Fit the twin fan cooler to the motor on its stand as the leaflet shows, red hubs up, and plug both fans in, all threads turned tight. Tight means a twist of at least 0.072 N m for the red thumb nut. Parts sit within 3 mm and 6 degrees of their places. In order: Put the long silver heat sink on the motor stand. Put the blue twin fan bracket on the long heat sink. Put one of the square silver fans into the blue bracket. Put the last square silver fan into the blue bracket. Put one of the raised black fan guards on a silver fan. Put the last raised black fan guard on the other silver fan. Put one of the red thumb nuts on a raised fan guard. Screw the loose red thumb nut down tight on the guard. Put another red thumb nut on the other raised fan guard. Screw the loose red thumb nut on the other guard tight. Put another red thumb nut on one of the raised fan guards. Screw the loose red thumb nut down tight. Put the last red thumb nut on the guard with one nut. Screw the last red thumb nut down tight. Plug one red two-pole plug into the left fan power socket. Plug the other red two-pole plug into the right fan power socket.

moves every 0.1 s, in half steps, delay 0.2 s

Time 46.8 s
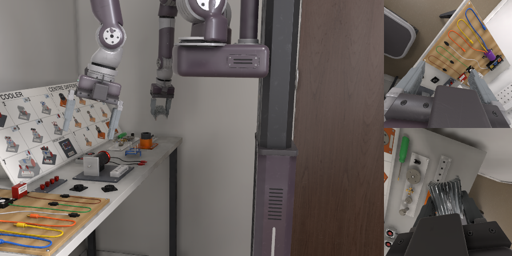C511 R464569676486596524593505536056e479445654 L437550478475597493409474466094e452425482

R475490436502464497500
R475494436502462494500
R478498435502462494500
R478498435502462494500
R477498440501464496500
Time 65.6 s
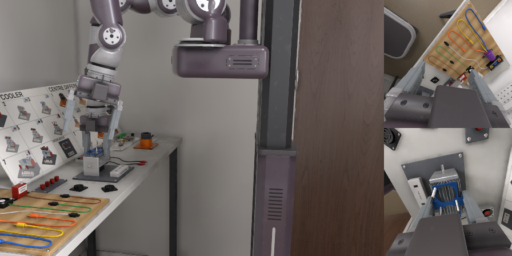C511 R423587566501600501402501519059e440462570 L437550477475597493409475466094e451425482

R501516498
R503518499
R503520499
R502520497
hold
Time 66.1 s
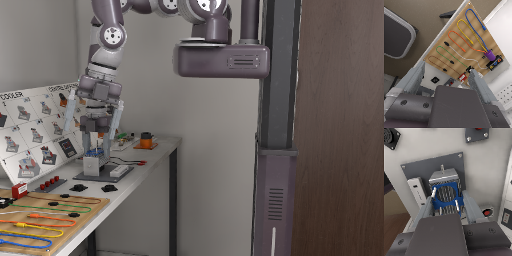C511 R423588566501600501402500519059e440463570 L437550478475597493409474466094e451425482

R501522498
hold
hold
hold
R502512497
R504502498
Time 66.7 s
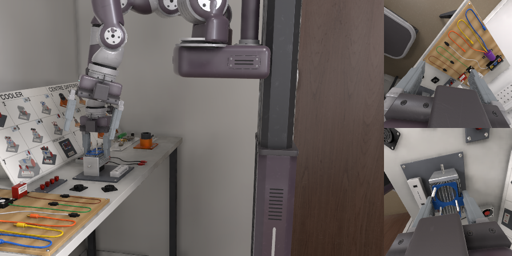C511 R423588566501600501402501519059e440463570 L437550477475597493409474466094e451426482

R504500498
R504500498500500500513
hold
hold
hold
